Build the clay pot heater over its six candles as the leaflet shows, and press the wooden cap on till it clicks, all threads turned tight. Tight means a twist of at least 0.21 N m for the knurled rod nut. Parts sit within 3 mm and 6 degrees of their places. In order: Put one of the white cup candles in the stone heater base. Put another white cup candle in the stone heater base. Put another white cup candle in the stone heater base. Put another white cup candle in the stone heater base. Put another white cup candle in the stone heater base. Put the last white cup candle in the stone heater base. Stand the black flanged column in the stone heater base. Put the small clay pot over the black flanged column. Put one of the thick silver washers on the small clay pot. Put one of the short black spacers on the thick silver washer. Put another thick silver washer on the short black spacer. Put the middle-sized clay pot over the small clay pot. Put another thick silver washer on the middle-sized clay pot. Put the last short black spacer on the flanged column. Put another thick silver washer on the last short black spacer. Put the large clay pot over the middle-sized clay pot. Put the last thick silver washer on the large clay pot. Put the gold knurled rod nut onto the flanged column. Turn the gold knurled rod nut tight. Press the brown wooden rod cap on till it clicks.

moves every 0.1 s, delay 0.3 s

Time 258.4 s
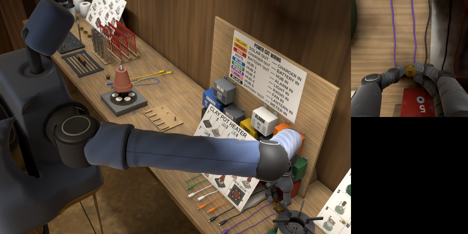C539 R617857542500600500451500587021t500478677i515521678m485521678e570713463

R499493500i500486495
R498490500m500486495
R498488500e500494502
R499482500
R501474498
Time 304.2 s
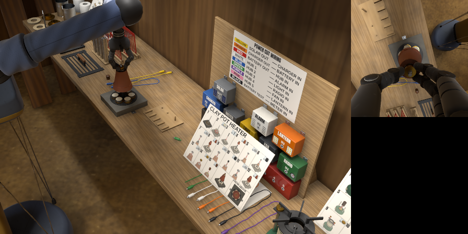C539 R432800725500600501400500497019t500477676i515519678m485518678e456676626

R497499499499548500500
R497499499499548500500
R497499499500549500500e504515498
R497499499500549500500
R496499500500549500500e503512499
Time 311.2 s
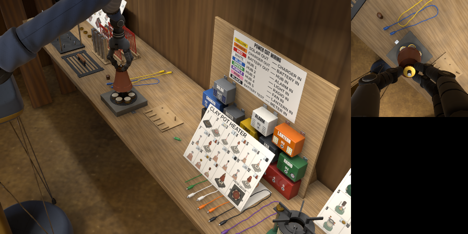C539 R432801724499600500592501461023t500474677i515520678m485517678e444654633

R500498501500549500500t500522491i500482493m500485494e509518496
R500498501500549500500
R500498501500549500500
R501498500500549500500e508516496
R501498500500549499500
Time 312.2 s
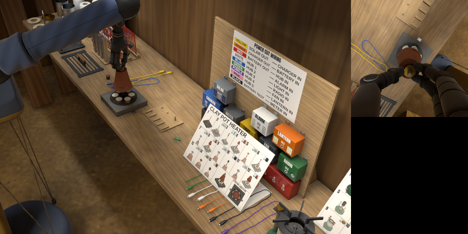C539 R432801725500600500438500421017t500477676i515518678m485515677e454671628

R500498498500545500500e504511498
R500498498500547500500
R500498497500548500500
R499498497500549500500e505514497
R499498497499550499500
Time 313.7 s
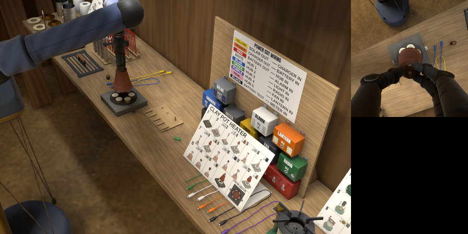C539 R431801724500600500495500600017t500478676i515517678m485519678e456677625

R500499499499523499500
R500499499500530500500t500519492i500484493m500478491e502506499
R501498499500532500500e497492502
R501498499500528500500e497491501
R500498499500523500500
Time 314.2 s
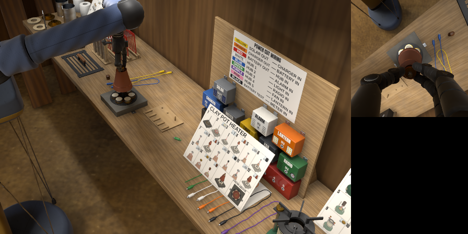C539 R431801724500600500519500598017t500479676i515516677m485520678e457679625

R501498498500513500500
hold
R501499498499502499500
Ri500486494m500476491
hold
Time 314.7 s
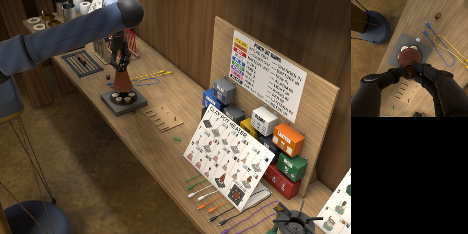C539 R431801724499600501553500585017t500478676i515515677m485521678e456677626

R501498498500500500500t500515494i500490496m500481493
R498497502500498500500t500505498i500496498m500494498
R494497508500495500500t500499500i500501500m500501500
R488496515500491500500t500498500i500502500m500502500e493496519
R482496522500488500500t500498500i500505501m500504500e491495524
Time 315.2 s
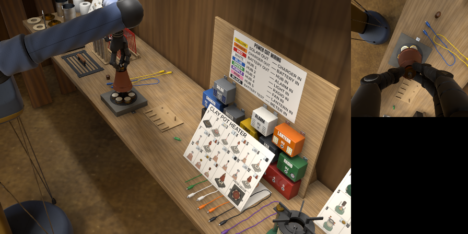C539 R431801724500600500553500585018t500478676i515515677m485521678e456677626

R480498525500484500500t500498499i500506500m500505500e490497526
R481501524500482500500t500495500i500511501m500507500
R484503522500481499500t500497500
R485505519500481500500t500498501m500503500
R486506518500481500500i500503500
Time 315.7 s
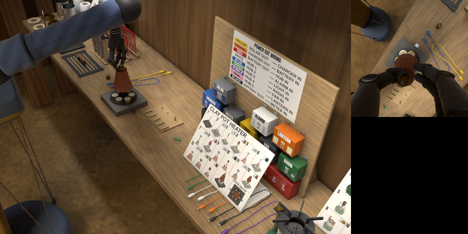C539 R424800734499600500534500594027t500473676i515520677m485525679e451675638

R487506518501481500500i500502500e490501521
R487507517500482500500e490500520
R487508517500482500500e491503520
R488509516500481500500e491504519
R490510515501481500500e492504517
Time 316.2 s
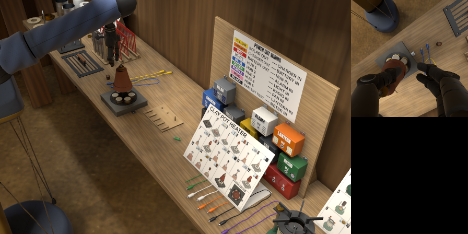C539 R418804744500600500499500600036t500470677i515528678m485529679e446674650

R491510515501482500500
R491510515501482499500
R490511514500482499500
R491511515500481500500
R491512515500481500500
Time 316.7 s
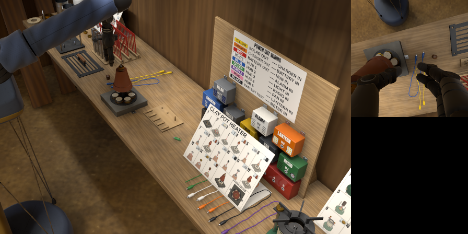C539 R413809752499600500465500594036t500470677i515528678m485529679e440675660

R492513514501482500500e489504517
R492513514501482500500e489505517
R493513514500482500500e489506517
R493515514500481500500
R493515514501481499500
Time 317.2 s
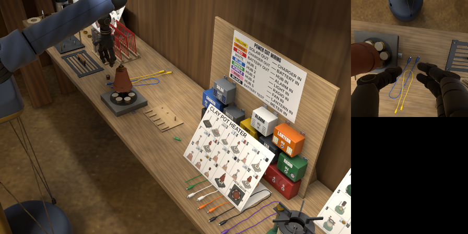C539 R409817760500600500435500576036t500470677i515528678m485529679e434677669

R493516515501482499500
R494517515500482500500
R493518516500481500500
R494518516501482499500
R493519517501482500500e491523517
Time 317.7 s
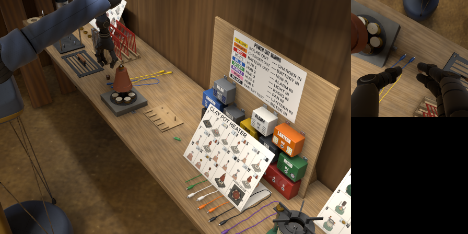C539 R406825768500600500413500549036t500470677i515528678m485529679e428681679

R494520518500481500500e493528515
R494522518500482500500e494533514
R494521519501484499500e492533515
R494519517501487499500e492530513
R495516516501489499500e493529511
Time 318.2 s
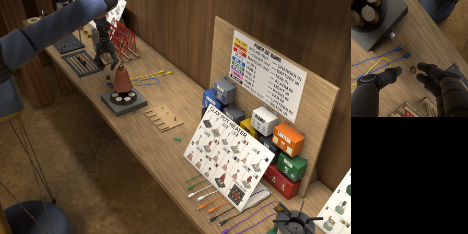C539 R403837777499600499401499515036t500470677i515528678m485529679e423693688

R496512511500492499500e495525508
R497507507500495500500e497518505
R498503503e499511502
hold
hold
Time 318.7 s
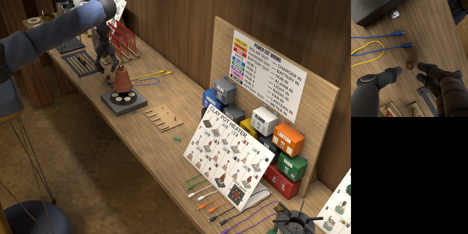C539 R401846785500600499400500494036t500470677i515528678m485529679e420705693

hold
R500506498
R501513496500500499500
R500516497
R499514499
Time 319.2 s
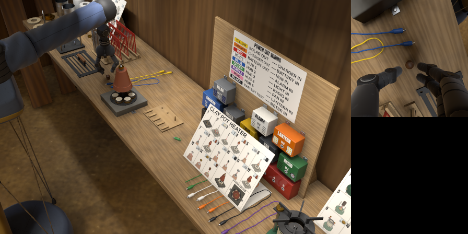C539 R401847786499600500400499494036t500470677i515528678m485529679e420706693

R499512500
R499508500e502515500
hold
R499500499
hold
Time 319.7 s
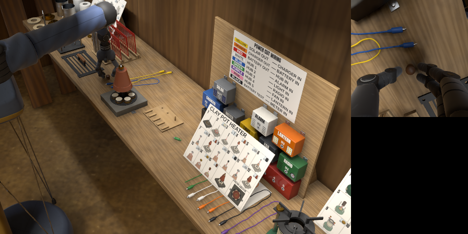C539 R402855785500600500400500493036t500470677i515528678m485529679e420713693

hold
Rt500505500i500496500m500495500
Ri500495500m500494500
Rt500505500i500495500m500494500
Rt500505500i500495500m500494500
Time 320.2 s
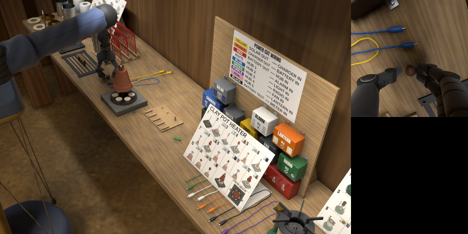C539 R402855785500600500400500494034t500471677i515528678m485528679e420713693

Rt500505500i500495500m500494500
Rt500505500i500495500m500494500
Rt500505500i500495500m500494500
Rt500501500i500495500m500497500
Rt500505498i500496499m500495498
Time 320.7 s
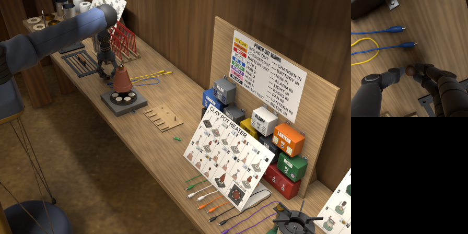C539 R402855785500600500400500494018t500479677i515520678m485519679e420713693

Rt500514494i500490496m500489495
Rt500522490i500485493m500483493
Rt500523489i500483492m500484493
Ri500482492m500483493
R499497500
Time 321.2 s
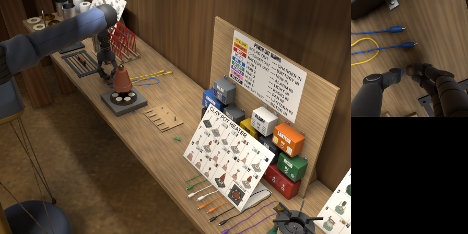C539 R402855785500600500400500494013t500482676i515518678m485515678e420713693

R499494500
R499491499
R499489498
R502486493500499500500
R506481487500498500500
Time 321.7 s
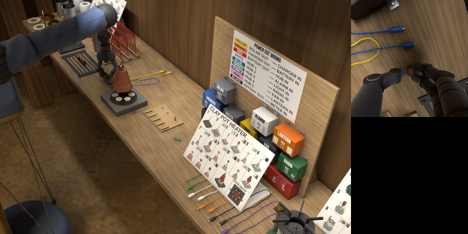C539 R402853785500600500400500494012t500482676i515518678m485515678e420712692

R510473480500497500500
R513466474500496500500
R515461469500494500500e521467472
R516459467499493501500e520465470
R515458467499493501500e518466469
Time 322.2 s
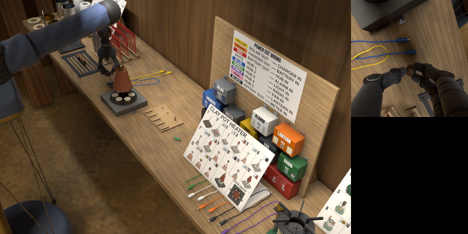C539 R406842777501600501401501489012t500482676i515518678m485515678e428702684

R515459467499492500500e516466468
R515459467499491500500e514467468
R514458467499491501500e513467466
R514458466499491501500
R515459466499490500500
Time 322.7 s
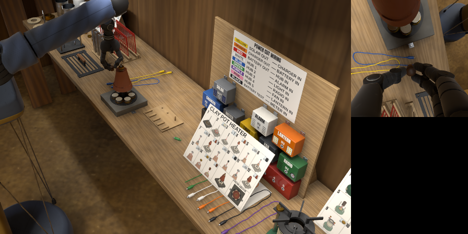C539 R415820759501600501403501475012t500482676i515518678m485515678e438682665

R515459466498489500500
R515459466498489500500e505469464
R515463467499489500500e504471463
R515467467499489500500e504475464
R514474470499491500500e504482469
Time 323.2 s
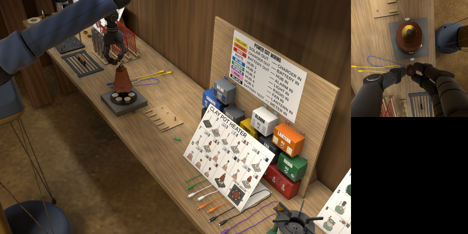C539 R424798740501600501410501457012t500482676i515518678m485515678e444663644

R512483476499492501500e503488476
R509492484e503496485
R505498490499498500500
R501500495
hold
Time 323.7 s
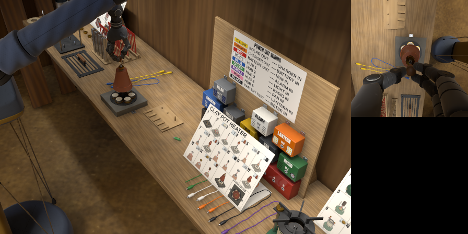C539 R431787726500600501418500443012t500482676i515518678m485515678e446654628

hold
hold
R499502501
R500505501
R499506501
R498505501
